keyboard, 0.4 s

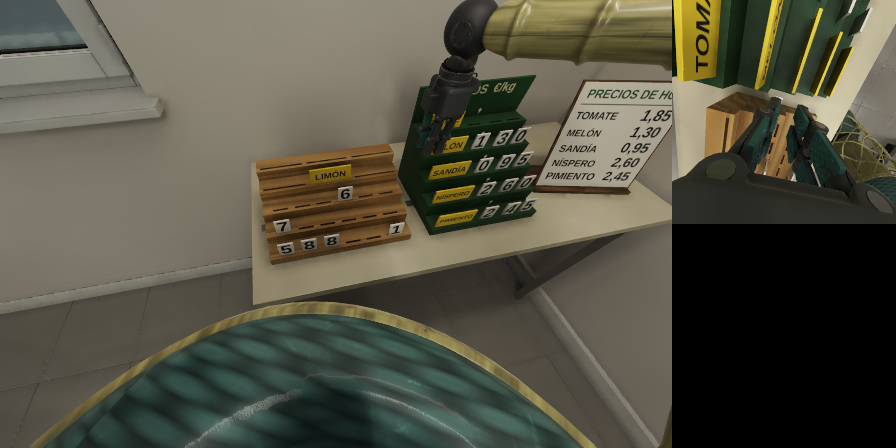R 235 371 529, 0 100 -1, 21 -1 -98, 20. Base. Head 18 53. Camera 601, 0 80 60, 100 0 0

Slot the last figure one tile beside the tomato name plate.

> a38 f51 s70
